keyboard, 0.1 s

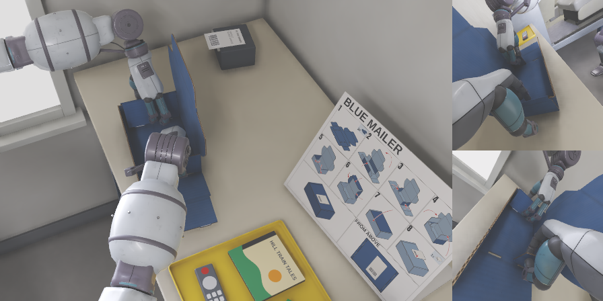R -116 1104 856, 21 97 10, -13 -8 99, 0, tips 22 40 132, 29 58 133, 9 56 78. L -219 1104 1046, -2 100 4, -57 -5 82, 63, tips 21 -13 153, 29 -86 154, 6 -106 154. Base. Camera 1141, 0 77 63, 100 0 0

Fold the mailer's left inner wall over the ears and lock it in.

L> d2 f1 w1 e3 x7 index 0 2 0 middle 0 2 0
